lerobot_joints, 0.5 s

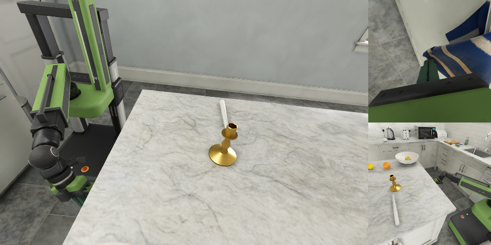R joints -29 64 18 -67 28, 617 394 668, 21 45 -87, 0 89 45, 2. Torso joints 391. Camera 880 700 1352, -77 0 -64, -6 99 9
{"j1.pos": -28.6, "j2.pos": 64.2, "j3.pos": 18.4, "j4.pos": -66.6, "j5.pos": 27.6, "grip.pos": 2, "t1.pos": 390.7}

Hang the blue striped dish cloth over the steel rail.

{"j1.pos": -28.6, "j2.pos": 64.1, "j3.pos": 18.4, "j4.pos": -66.6, "j5.pos": 27.6, "grip.pos": 24, "t1.pos": 390.6}
